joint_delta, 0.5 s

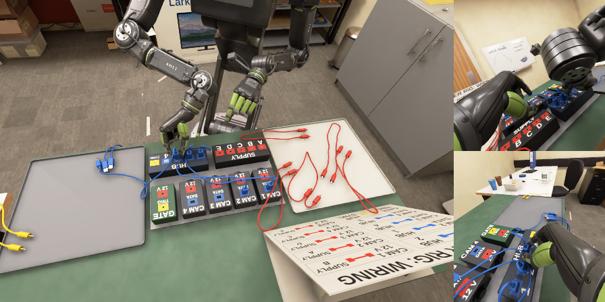R joints 54 10 -85 87 2 -94 150, 553 -2 78, 56 29 -78, 50 -87 3, 3, tips 16 34 125, 16 60 126, 6 45 62, -10 43 56, -22 42 51. L joints -20 10 -18 132 -26 -32 40, 423 118 152, 69 -22 -69, -72 -10 -69, 12, tips 15 -27 124, 15 -66 125, 6 -43 74, -10 -41 66, -21 -39 59. Torso joints 432. Base. Camera 855 233 625, -55 -14 -82, -32 95 5

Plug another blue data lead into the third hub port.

R497496497491497502499497t501523492i504478492m500500500r500500500l500500500 L500500500500500500500501t500500500i500500500m500500500r500500499l501501499 B500500500
